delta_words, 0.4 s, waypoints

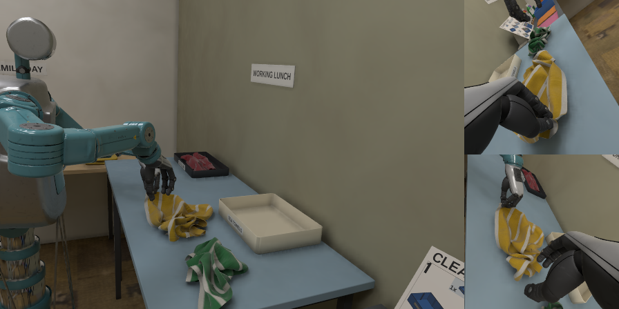R -196 379 1006, 0 100 0, 46 0 89, 44, tips 15 17 124, 21 77 125, 4 76 125. L -283 484 1285, 0 100 0, -75 0 66, 0, tips 15 -37 124, 22 -48 125, 8 -48 126. Base. Camera 551, 1 24 97, 100 -5 0

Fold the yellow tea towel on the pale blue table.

R right 0 open 1t500500500i500500500m500500500 L left 19 up 24 away 42 cw 2t503472488i497517491m497509495 B500500500
